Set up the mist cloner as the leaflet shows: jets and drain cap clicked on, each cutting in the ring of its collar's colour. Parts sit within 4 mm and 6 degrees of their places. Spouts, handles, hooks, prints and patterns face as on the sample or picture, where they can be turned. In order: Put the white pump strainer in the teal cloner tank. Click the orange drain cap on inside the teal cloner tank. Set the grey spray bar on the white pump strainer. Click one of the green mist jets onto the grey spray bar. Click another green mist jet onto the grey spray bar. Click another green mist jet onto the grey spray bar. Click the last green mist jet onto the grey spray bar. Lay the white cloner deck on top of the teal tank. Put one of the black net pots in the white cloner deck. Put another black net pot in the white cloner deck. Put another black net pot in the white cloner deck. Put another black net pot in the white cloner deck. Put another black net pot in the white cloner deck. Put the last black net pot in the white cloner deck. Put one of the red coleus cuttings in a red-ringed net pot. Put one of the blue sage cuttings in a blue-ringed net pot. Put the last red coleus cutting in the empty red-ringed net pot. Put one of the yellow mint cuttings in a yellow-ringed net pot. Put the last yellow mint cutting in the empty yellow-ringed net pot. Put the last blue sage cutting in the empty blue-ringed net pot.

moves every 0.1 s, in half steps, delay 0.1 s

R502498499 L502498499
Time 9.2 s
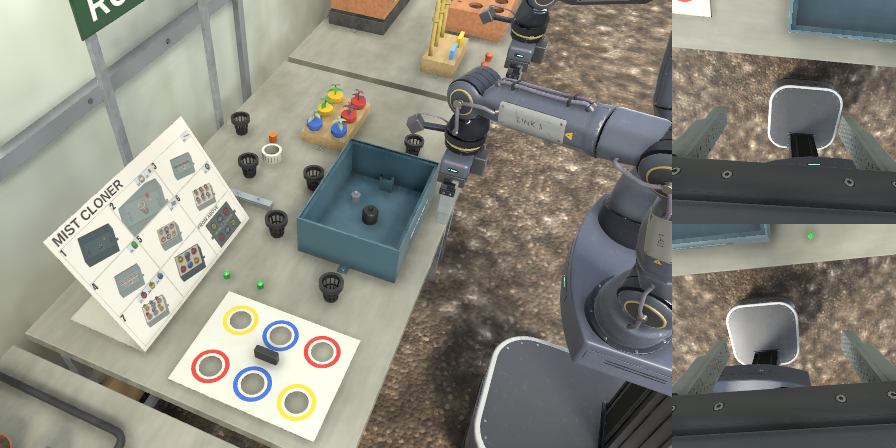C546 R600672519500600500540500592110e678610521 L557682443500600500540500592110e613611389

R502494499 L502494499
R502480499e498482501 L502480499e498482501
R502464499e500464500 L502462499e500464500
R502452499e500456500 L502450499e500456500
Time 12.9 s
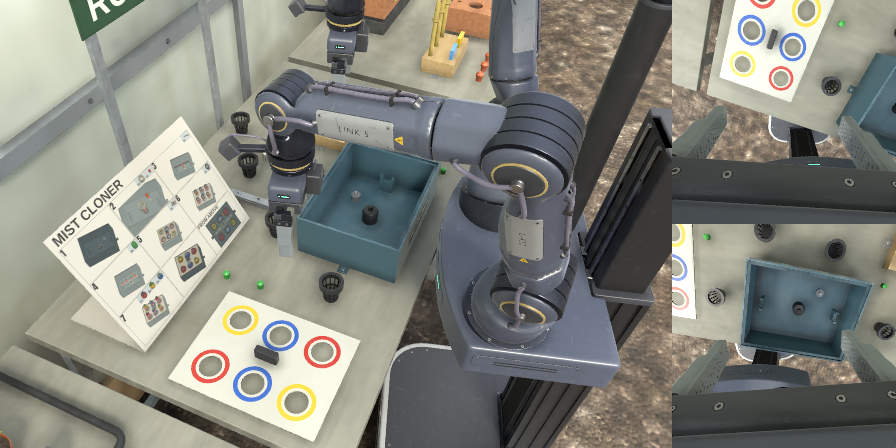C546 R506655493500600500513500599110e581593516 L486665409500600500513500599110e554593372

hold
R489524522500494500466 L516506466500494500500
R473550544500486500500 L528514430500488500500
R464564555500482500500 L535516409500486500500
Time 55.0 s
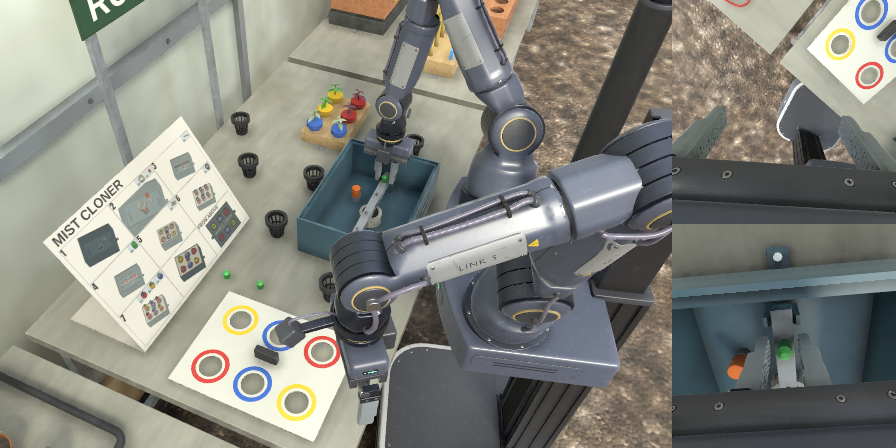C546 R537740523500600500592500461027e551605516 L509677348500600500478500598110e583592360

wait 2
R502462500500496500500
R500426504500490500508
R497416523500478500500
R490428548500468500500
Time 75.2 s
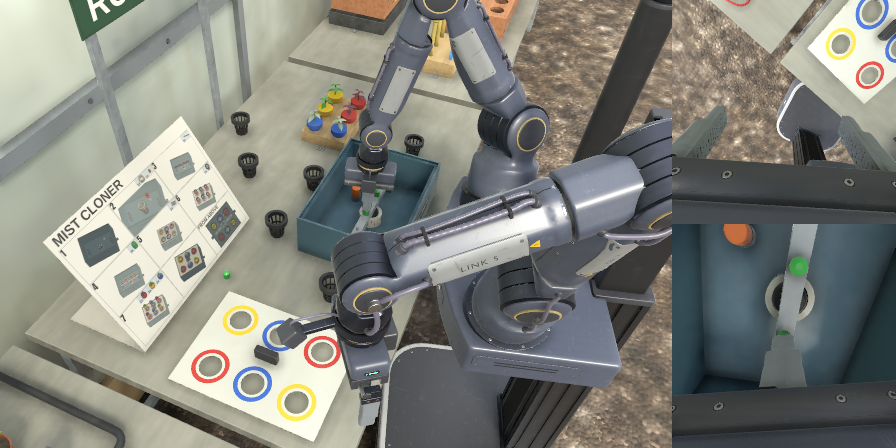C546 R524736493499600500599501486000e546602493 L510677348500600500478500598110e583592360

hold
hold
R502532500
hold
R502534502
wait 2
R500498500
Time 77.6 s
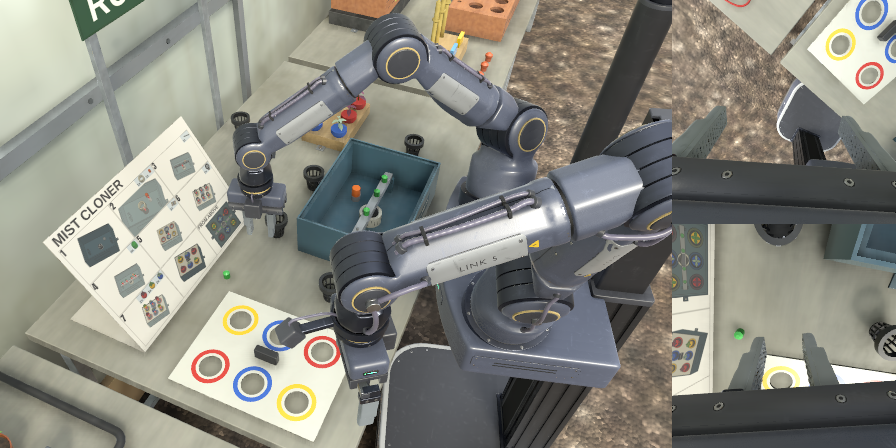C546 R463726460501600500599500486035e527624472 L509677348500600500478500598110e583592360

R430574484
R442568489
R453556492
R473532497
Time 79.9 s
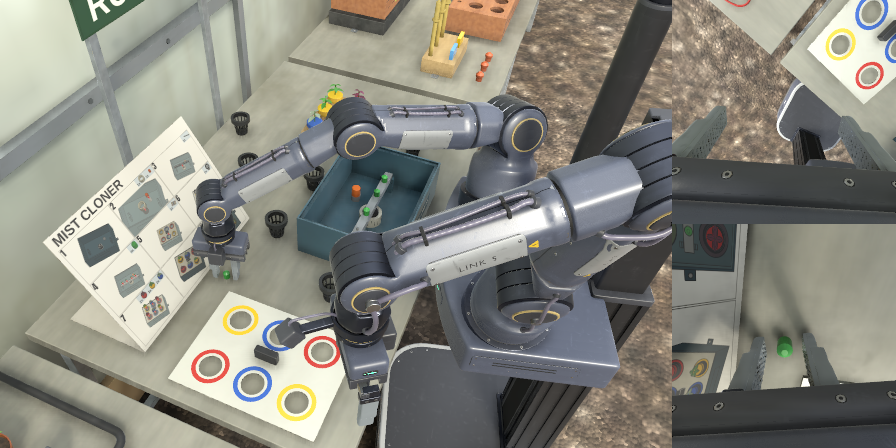C546 R444754455500600500599500486035e513660469 L509677348500600500478500598110e583592360

hold
hold
hold
hold
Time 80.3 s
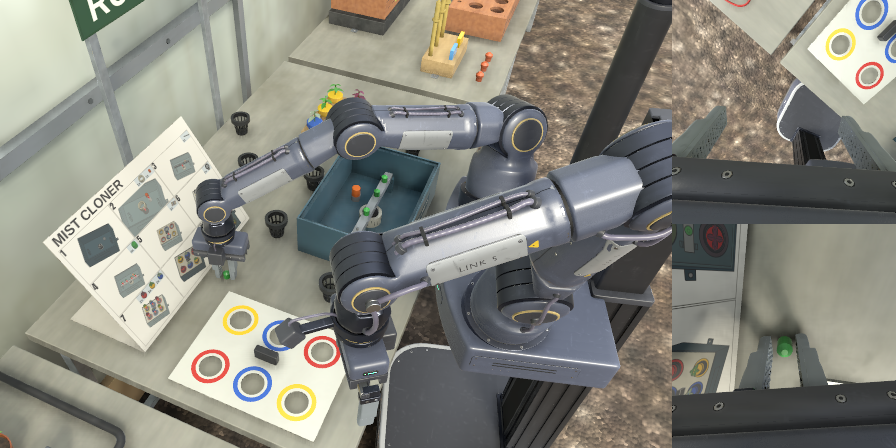C546 R444754455500600500599500486016e513660469 L509677348500600500478500598110e583592360

hold
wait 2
R511462505
R521424506
R533402508
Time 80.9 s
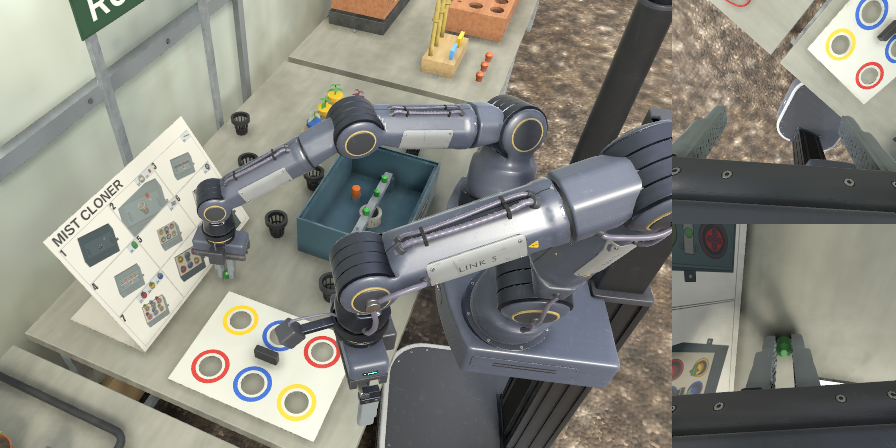C546 R445752455500600500599500486014e513657469 L509677348500600500478500598110e583592360

R548404514
R565412520
R582426526
R592450531
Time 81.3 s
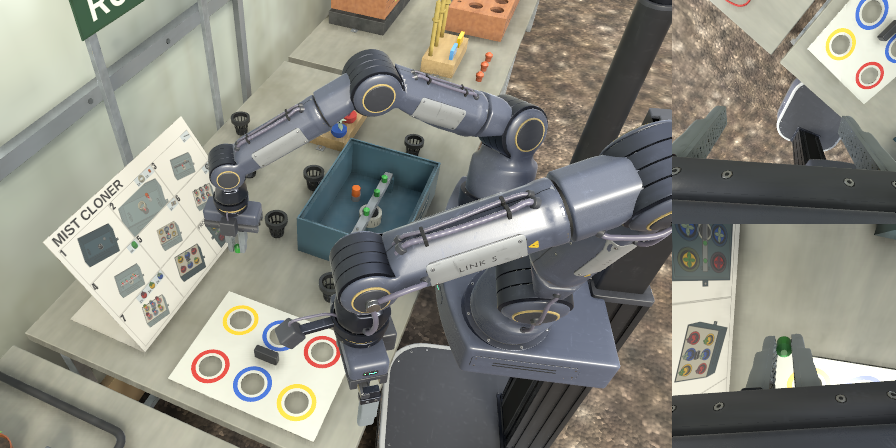C546 R452734457499600500599501486014e521633471 L509677348500600500478500598110e583592360

R601466534
R605480536
R609484537e556434533
R607488537e554442534
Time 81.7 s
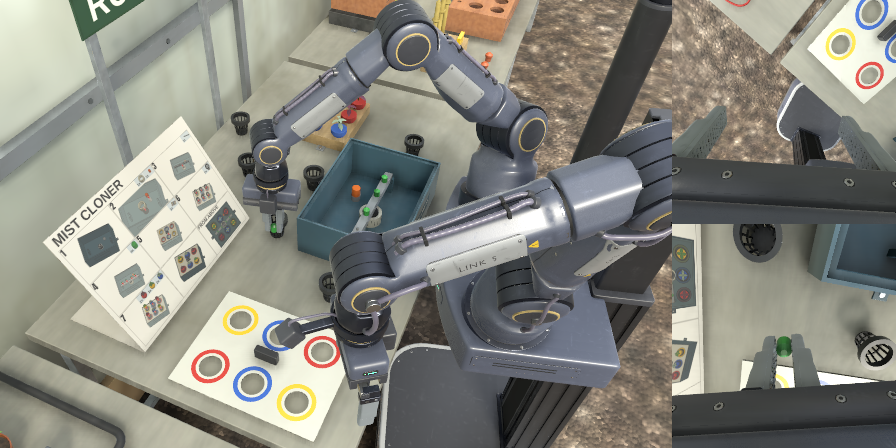C546 R472724463499600500599501486014e534614475 L509677348500600500478500598110e583592360

R607488537
R607488537
R607492537
R605506536
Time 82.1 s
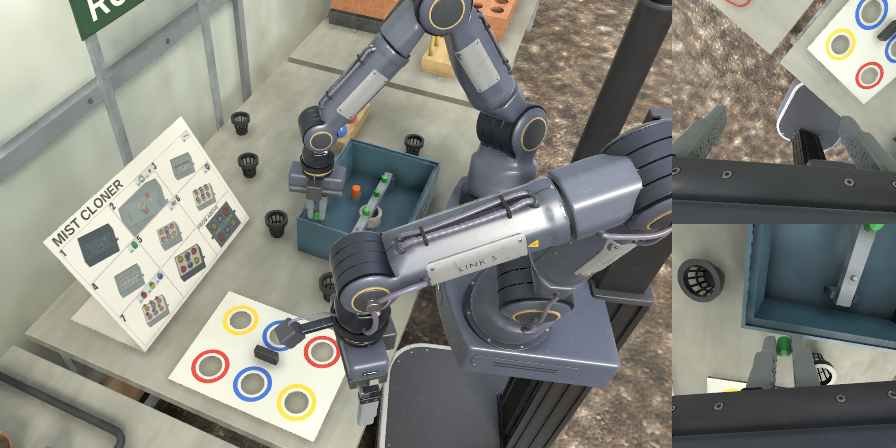C546 R497721472499600500599501486014e547602482 L509677348500600500478500598110e583592360

R595524535
R569548524
R538560514
R517542506
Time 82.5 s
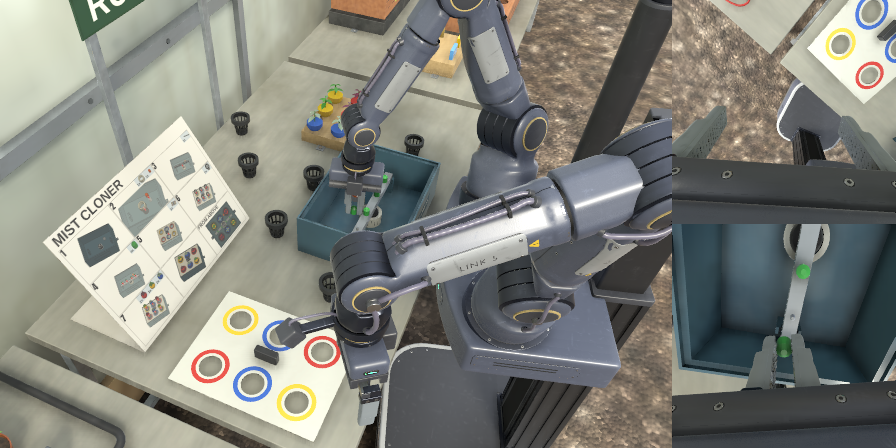C546 R515725478499600500599501486014e552598485 L509677348500600500478500598110e583592360

hold
hold
hold
R502516502
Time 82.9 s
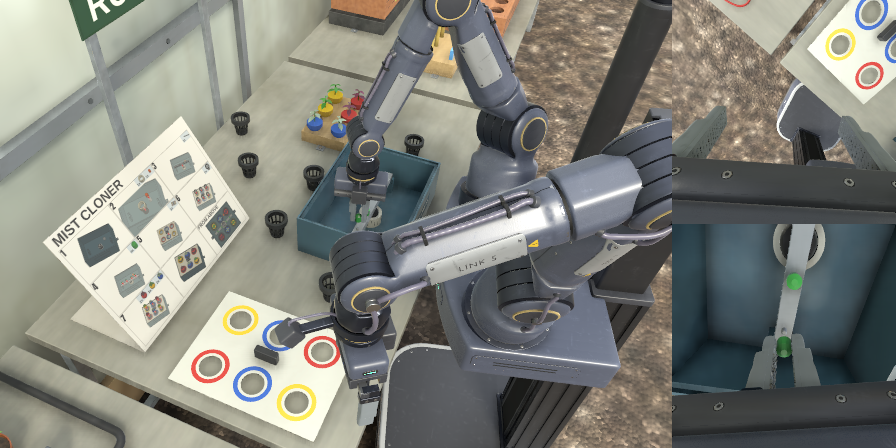C546 R518732479500600500599500486014e548601484 L509677348500600500478500598110e583592360

R502534504
R502532504
R502520502
R502514500
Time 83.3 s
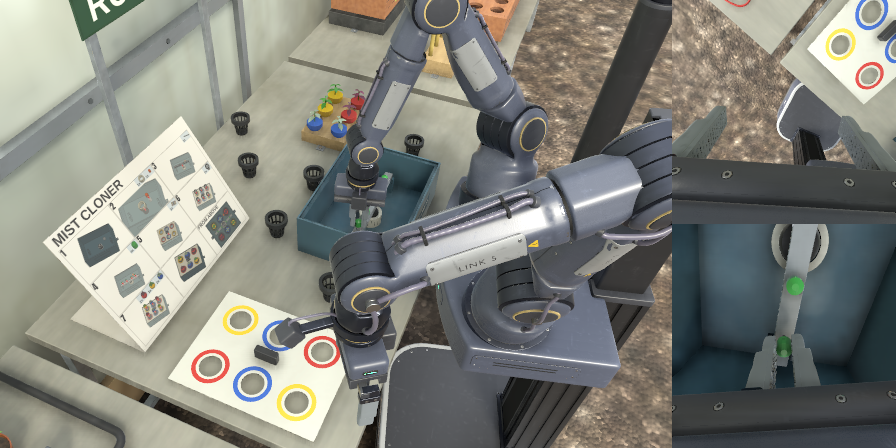C546 R519737480500600500599500486014e544604483 L509677348500600500478500598110e583592360

R502514500
hold
hold
R502502502
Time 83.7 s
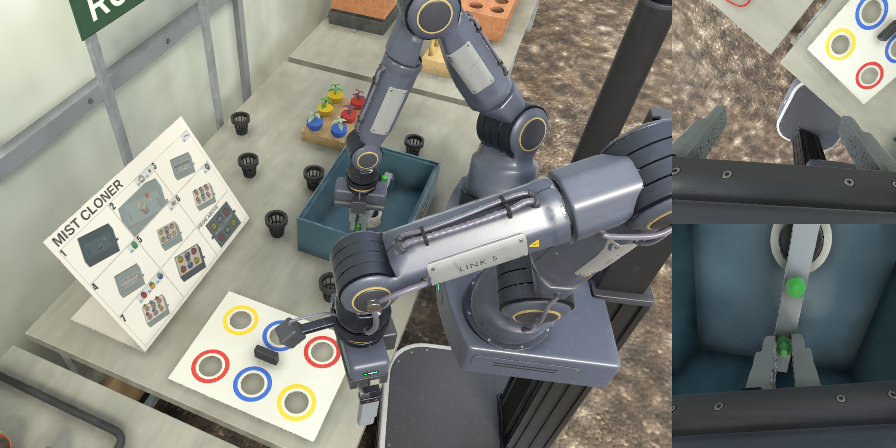C546 R519739479500600500599500486014e541606483 L509677348500600500478500598110e583592360

hold
R502502502
R502508502
R502512502
R502514502
hold
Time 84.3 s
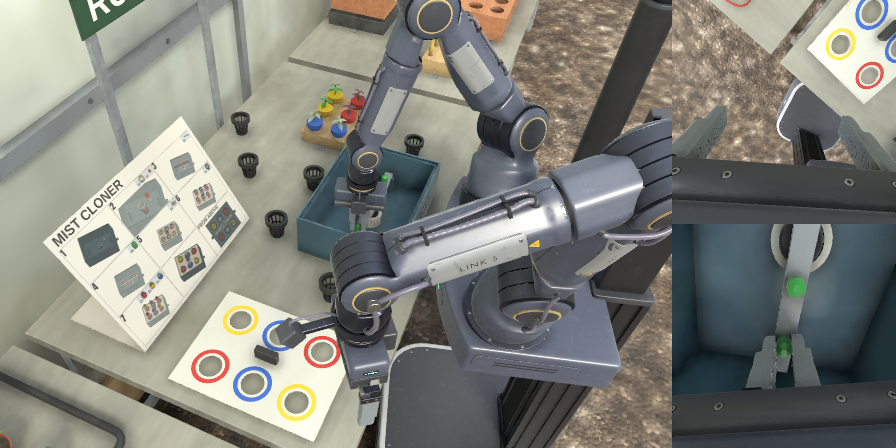C546 R519739479500600500599500486014e541606483 L509677348500600500478500598110e583592360

hold
R502506502
R502500502500500500513
hold
hold
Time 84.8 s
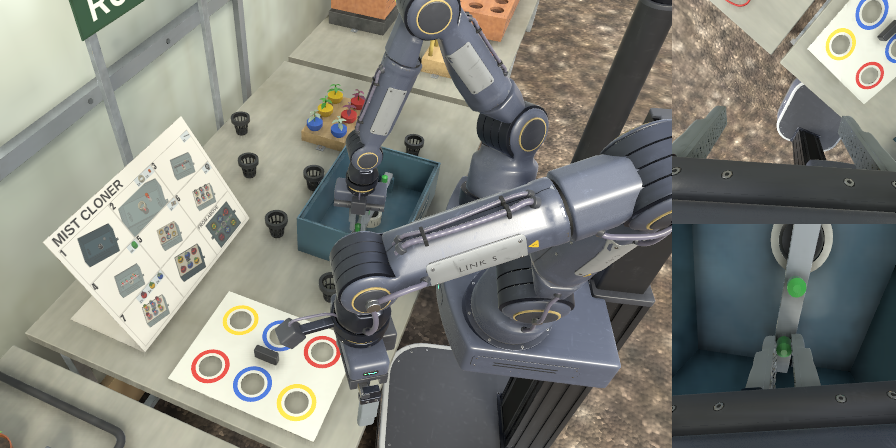C546 R518740479500600500599500486014e541606483 L509677348500600500478500598110e583592360

hold
hold
hold
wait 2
R502462500500494500500
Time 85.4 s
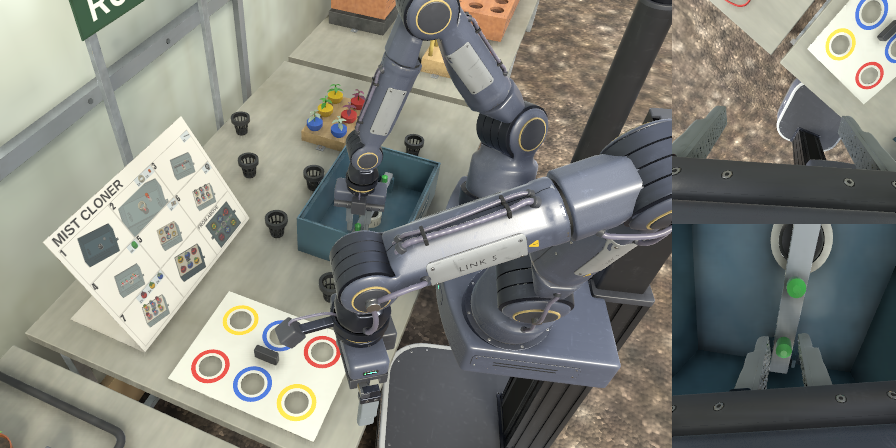C546 R519740480500600500599500486027e541606483 L509677348500600500478500598110e583592360

R500426498500486500517
R494418487500476500500
R485436474500468500500
R470456453500462500500
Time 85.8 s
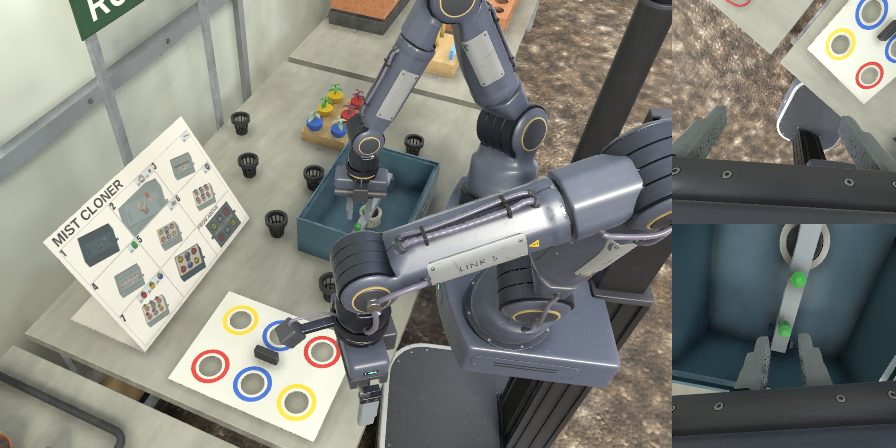C546 R518728478500600500600500495034e551599485 L510677348500600500478500598110e583592360

R462478438500462500500e493506489
R455496425500462500500
R450510417500462500500
R447518410500460500500
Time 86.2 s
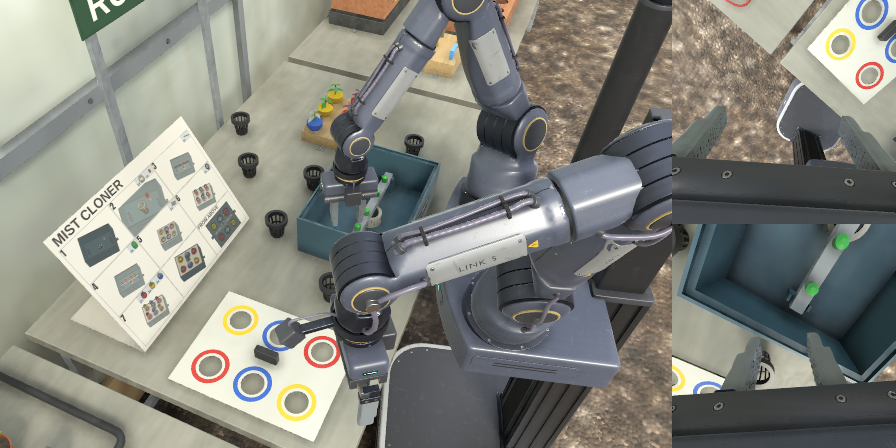C546 R510722466500600500597500523044e551599483 L509677348500600500478500598110e583592360

R446520408500460500500
R444520408498462500500
R445520410498462500500
R445520410498462502500
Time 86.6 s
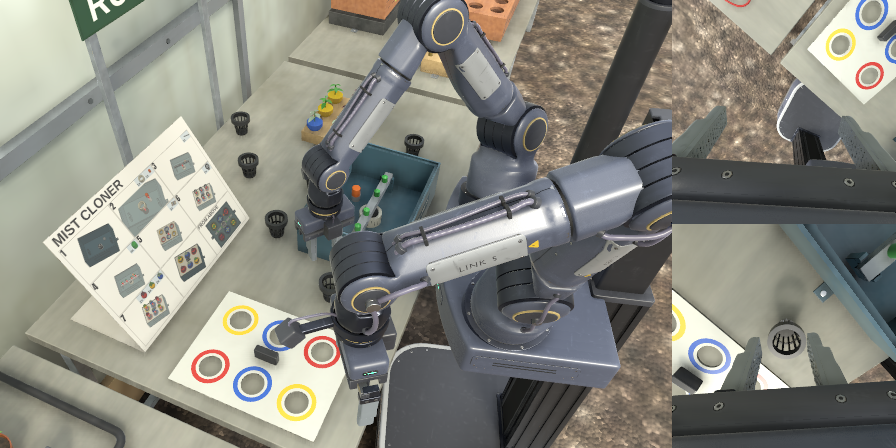C546 R498727446500600501586499551044e541608472 L509677348500600500478500598110e583592360

R444520408498462502500
R444520408498462500500
R447520412500462500500
R445520410500462502500
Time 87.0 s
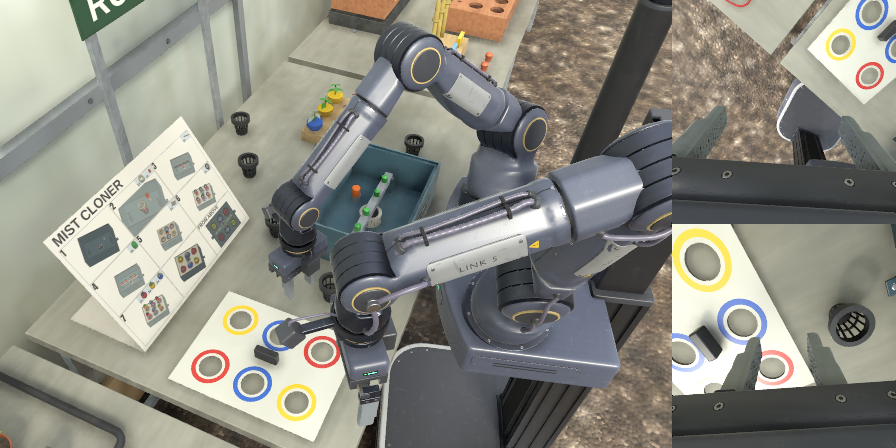C546 R485731426501600500568500573044e532621462 L509677348500600500478500598110e583592360

R447518412498464502500
R452516421498468502500
R460512434498472502500
R475506463498484502500
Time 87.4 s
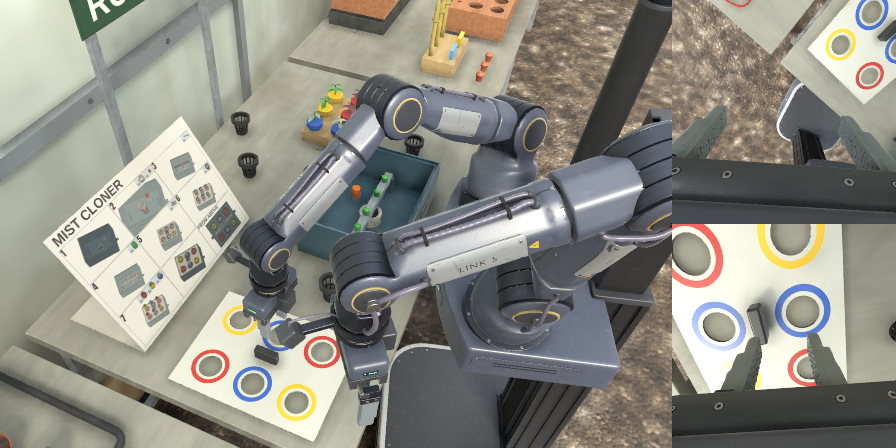C546 R475735409501600500549499587044e526639451 L509677348500600500478500598110e583592360

hold
hold
R502496502500500500500
hold
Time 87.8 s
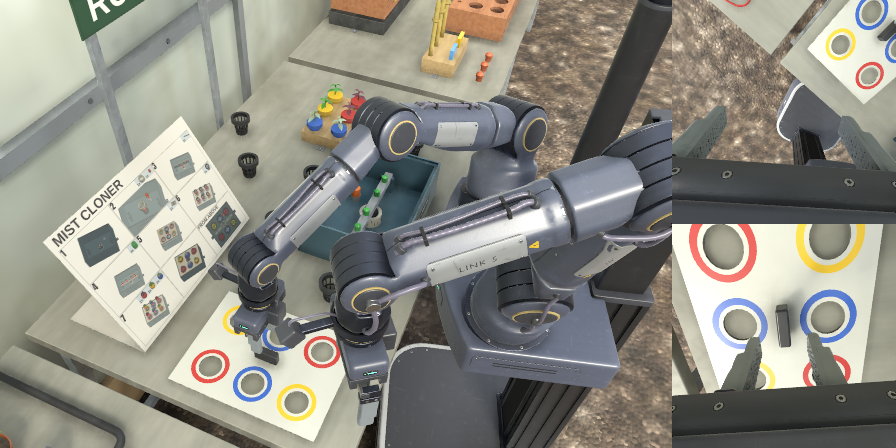C546 R471737402500600500540500592044e525645448 L509677348500600500478500598110e583592360

hold
R502522500
R504546500
R504558502
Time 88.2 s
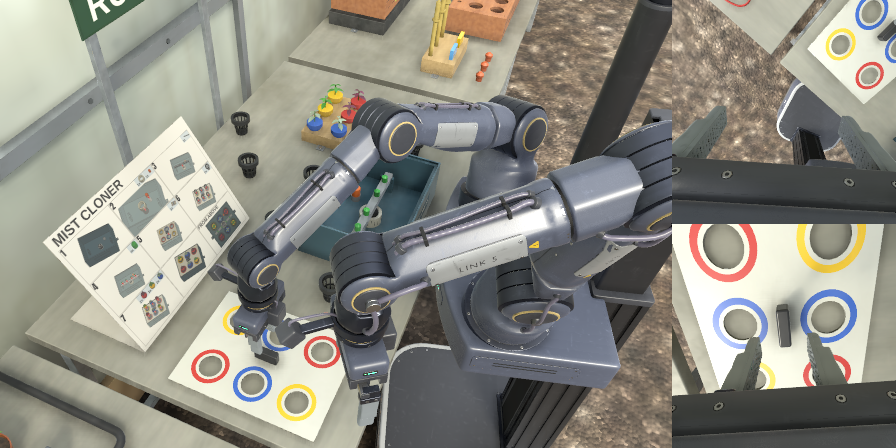C546 R471738402500600500540500592044e525646448 L509677348500600500478500598110e583592360

R504552502
R504546502
R502538502
R500520502
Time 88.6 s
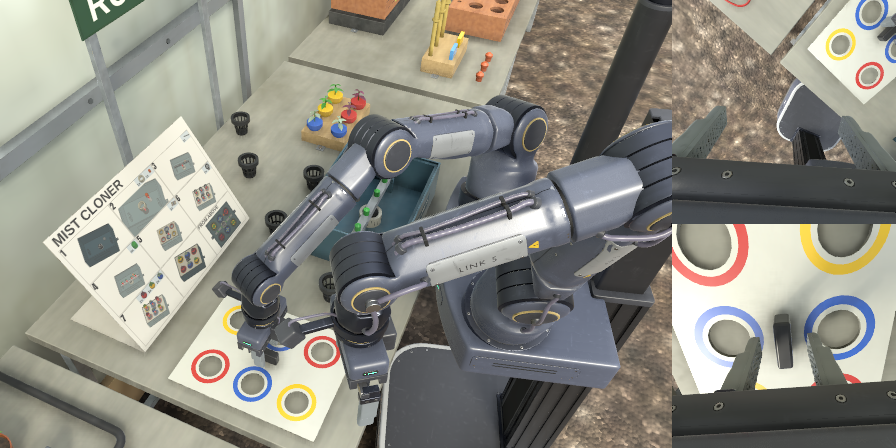C546 R471750401500600500540500592044e523653446 L509677348500600500478500598110e583592360

hold
R502498500
R502498502498500500460
R502498502498500500460
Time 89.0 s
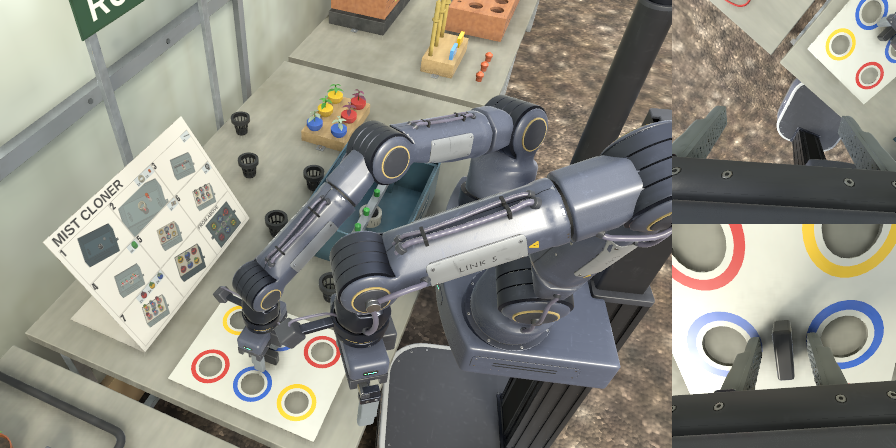C546 R471753401500600500540500592044e523656446 L509677348500600500478500598110e583592360

R502498502500500500460
hold
R502498502500500502461
hold
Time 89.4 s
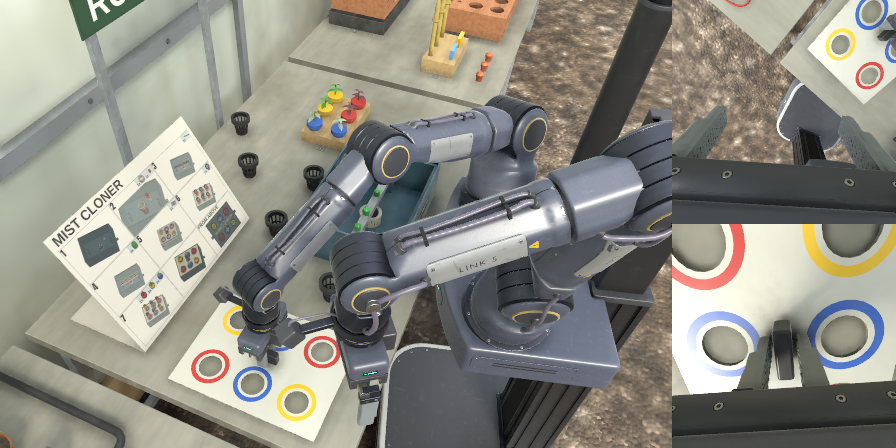C546 R471753401500600500540500592017e523656446 L509677348500600500478500598110e583592360

hold
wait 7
R500496500
hold
R502496500
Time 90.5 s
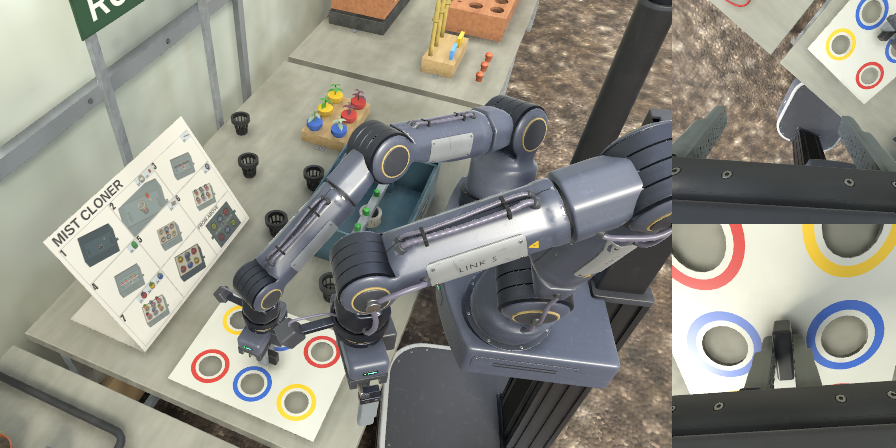C546 R471753402500600500540500592016e523655446 L509677348500600500478500598110e583592360

hold
R502496502500500500500
R502490502
R509460507500508500500
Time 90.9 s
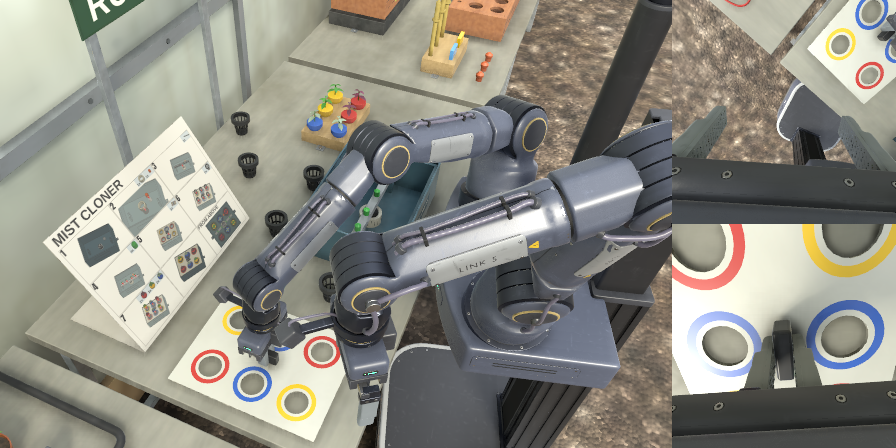C546 R471753401500600500540500592016e523655446 L509677348500600500478500598110e583592360

R518424512500518500500
R524402517500526500500
R529396525500532500500
R535400536500536500500e530404535
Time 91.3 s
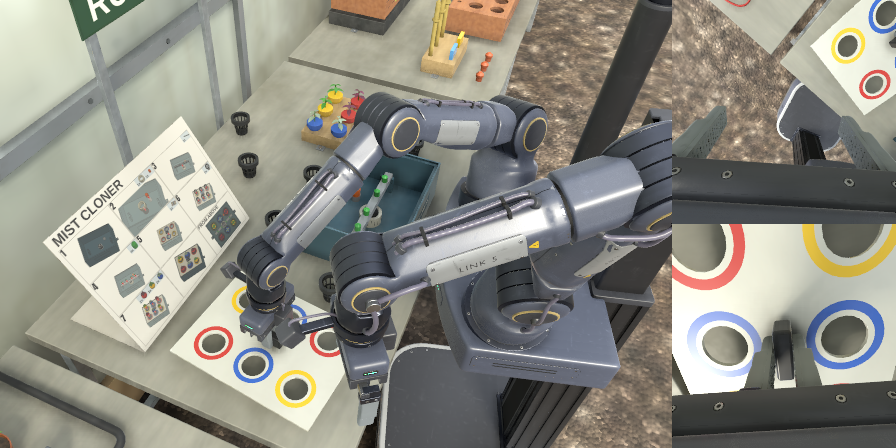C546 R475737404500600500553500585016e526643448 L509677348500600500478500598110e583592360

R540412549500538500500
R546432565500540500500
R550454577500538498500
R551472588500538498500
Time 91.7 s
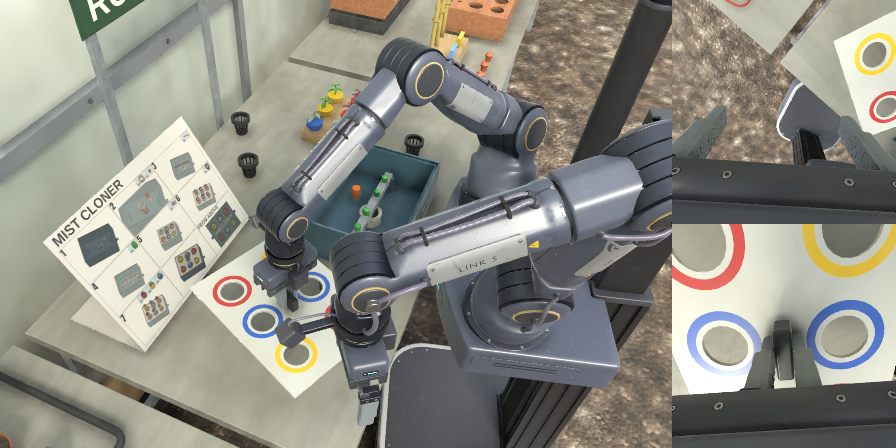C546 R483721415499600500575501566016e534622457 L509677348500600500478500598110e583592360

R552488598500536500500
R555496600500536500500
R555496602502536500500
R553496600502534498500
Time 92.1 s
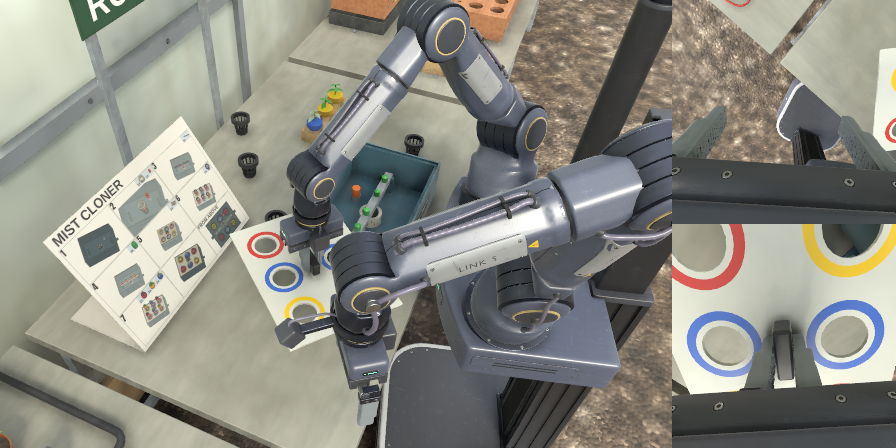C546 R493719434499600499589501545016e542608468 L509677348500600500478500598110e583592360

R553498600500534498500
R553498602500536500500
R555498604502536500500
R555496602502536500500
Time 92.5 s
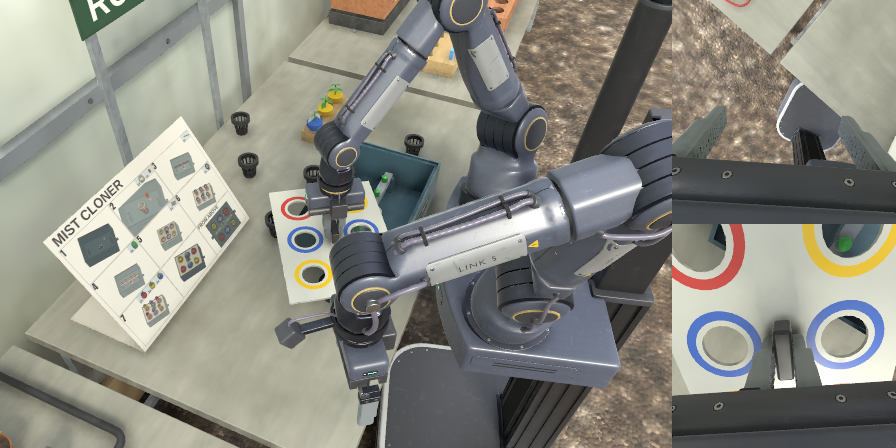C546 R505719458499600499599501517016e550600478 L509677348500600500478500598110e583592360

R553498602500536500500
R553498602500534500500
R555498602500536498500e535486556
R553500600500536498500e533488554
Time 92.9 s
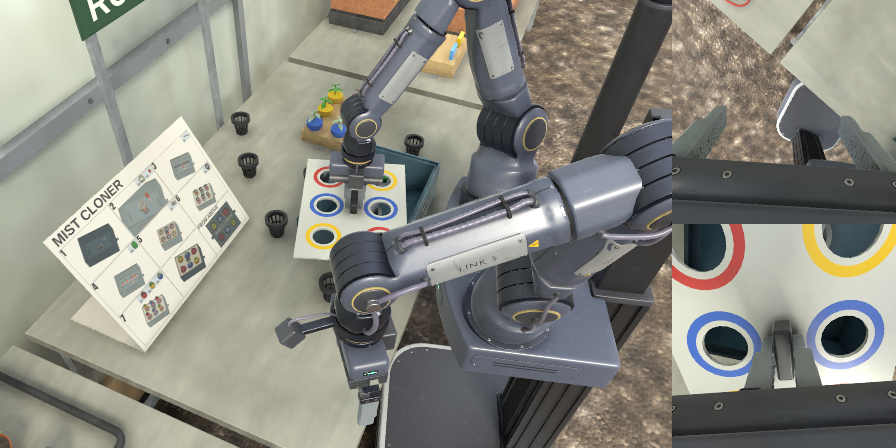C546 R517719480500600500600500490016e558595489 L509677348500600500478500598110e583592360

R550504597502536500500e530492547
R542514578502532500500e512498531
R533522558500528500500
R516516532500516500500
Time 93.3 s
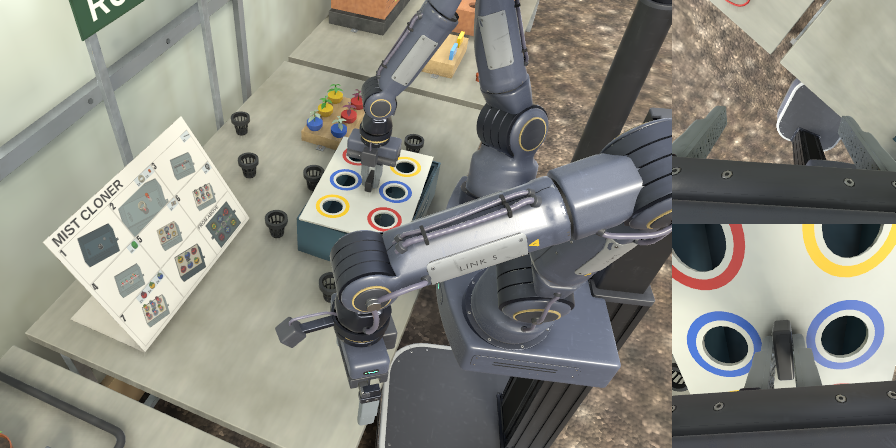C546 R526721498500600500594500465016e564593499 L509677348500600500478500598110e583592360

hold
R502496500
R502496500
hold
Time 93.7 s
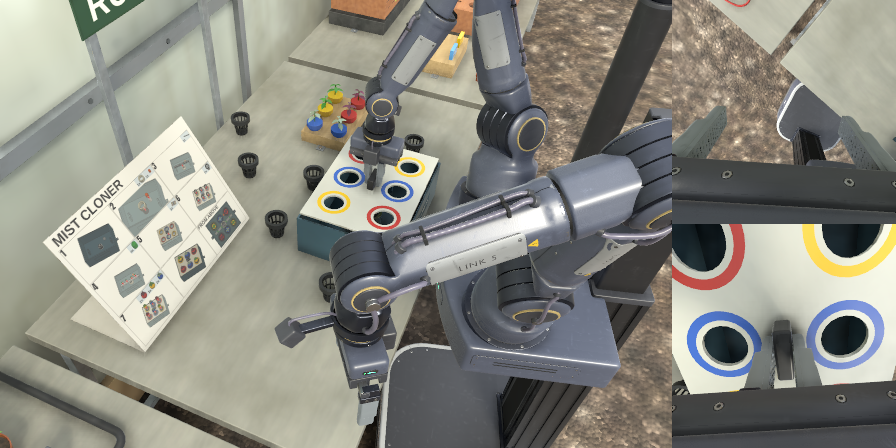C546 R527723501500600500592500461016e562594500 L509677348500600500478500598110e583592360

hold
hold
R502500500
hold
hold
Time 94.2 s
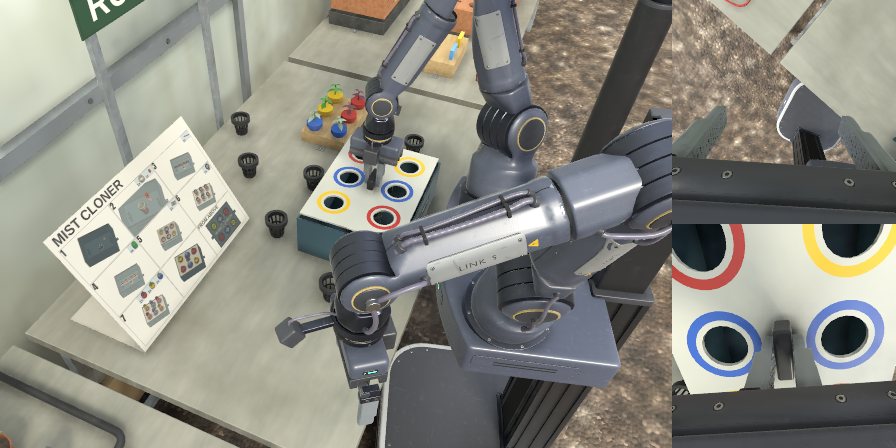C546 R527723501500600500592500461016e562594500 L509677348500600500478500598110e583592360

hold
R502506500
R502514500
R502518502
R502514502
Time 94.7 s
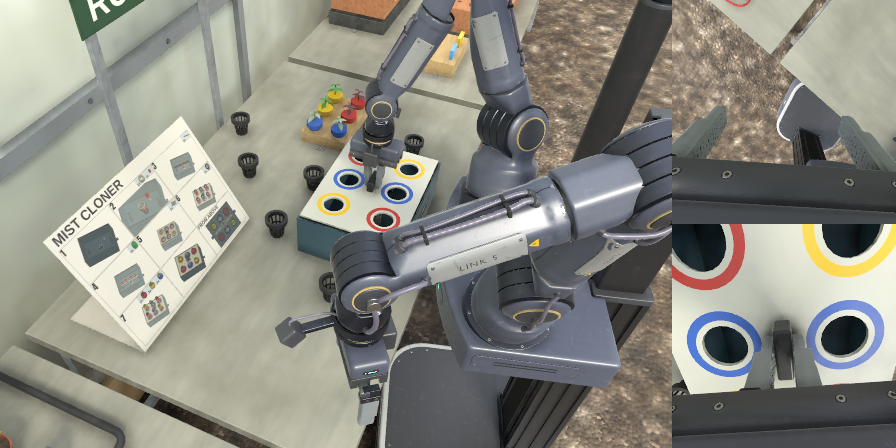C546 R527724501500600500592500461016e560595500 L509677348500600500478500598110e583592360

R502506500
R502500500
hold
hold
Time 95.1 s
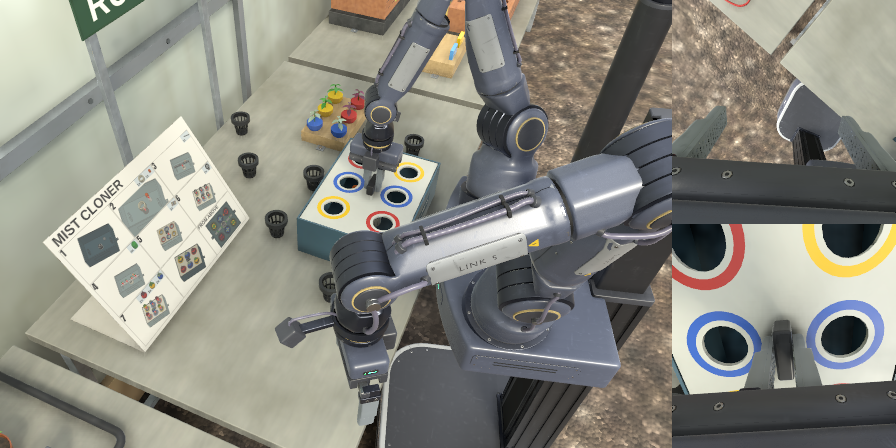C546 R527727501500600500592500461016e557596499 L509677348500600500478500598110e583592360

R502500500500500500520
hold
hold
hold
hold
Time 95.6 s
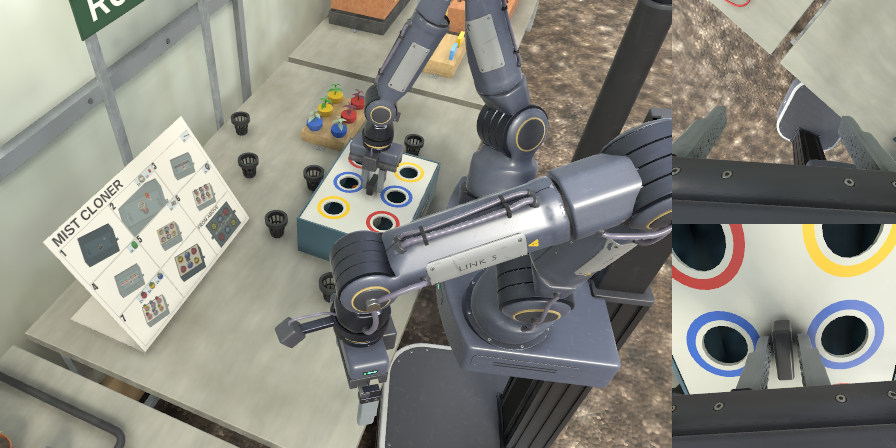C546 R527727501500600500592500461033e557596499 L509677348500600500478500598110e583592360

hold
hold
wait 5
R504462502
R507428509500500502537
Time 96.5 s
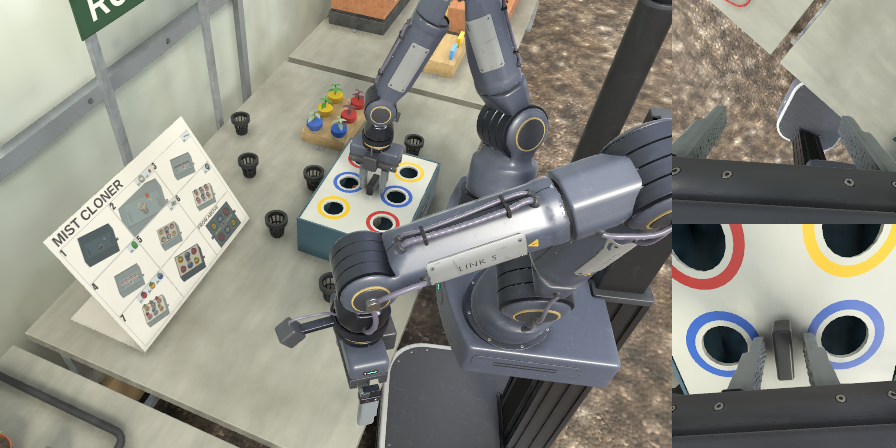C546 R527727501500600500592500461036e557596499 L509677348500600500478500598110e583592360

R523434540
R541462574
R548494595500502498500
R553512600
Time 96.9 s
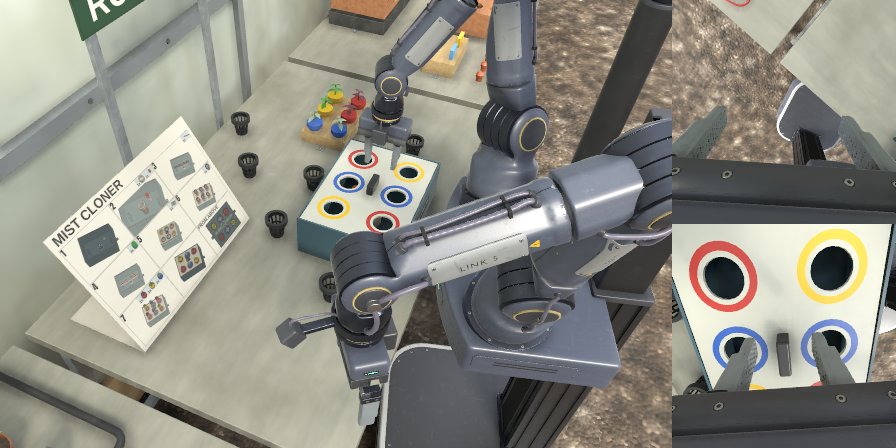C546 R533715511499600500592501461060e575591506 L509677348500600500478500598110e583592360

R552522598
R552524598
R550522599
R553522600
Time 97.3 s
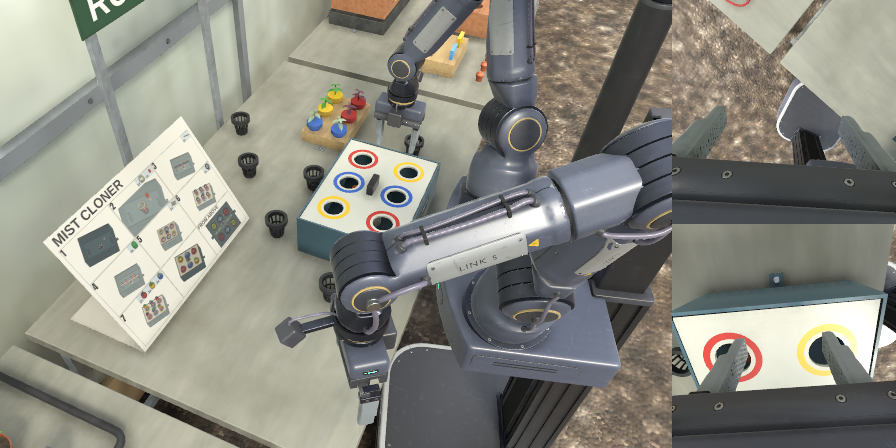C546 R544720532500600499592500460073e578593514 L509677348500600500478500598110e583592360

R551522601
R553526600
R550532595
R547540587
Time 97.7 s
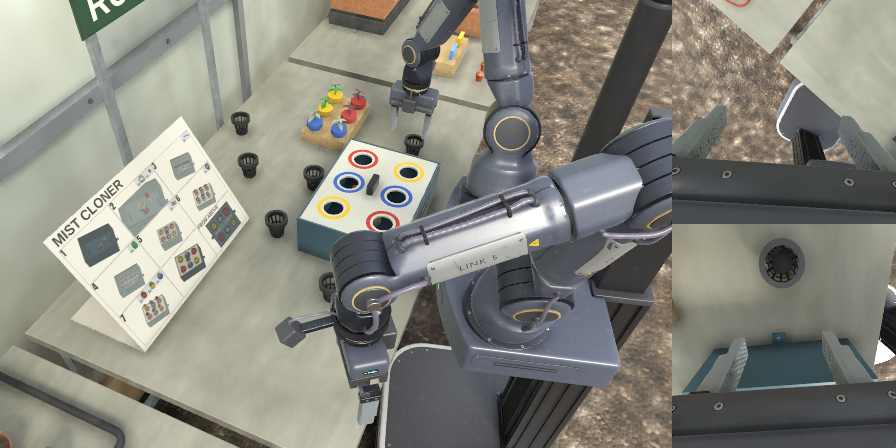C546 R554725554500600499592500460073e576596523 L509677348500600500478500598110e583592360

R537552568
R523556543
R513538521
hold
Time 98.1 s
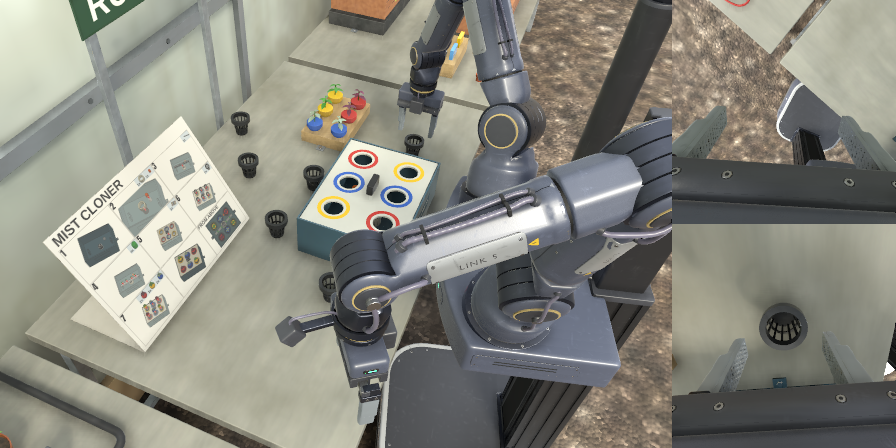C546 R560735566500600499592500460073e571605535 L509677348500600500478500598110e583592360

hold
R502498498
R502504500
R502528500
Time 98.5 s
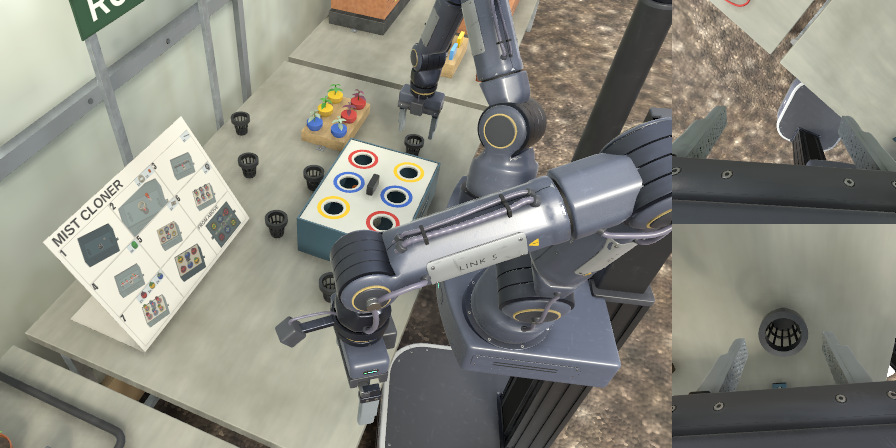C546 R561737567500600500592500460073e570606536 L509677348500600500478500598110e583592360

R500548500500500500478
R502538500
hold
R502500498
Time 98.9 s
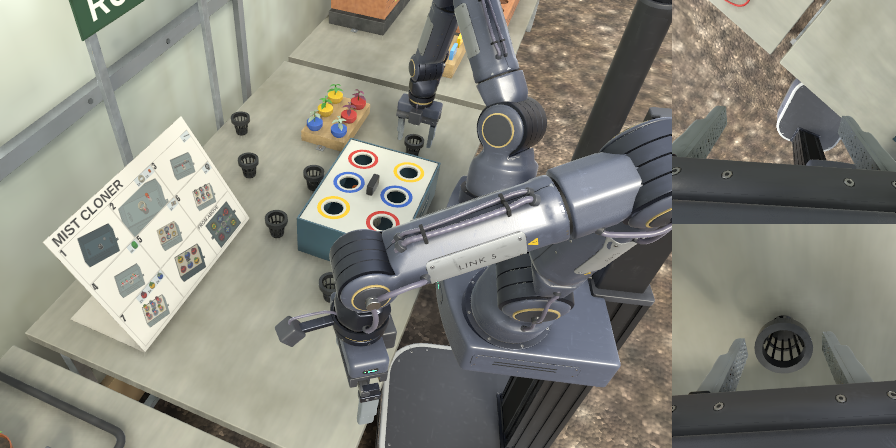C546 R561744567500600500592500460073e567612541 L509677348500600500478500598110e583592360

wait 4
R502500500500500500497
hold
hold
R500462498
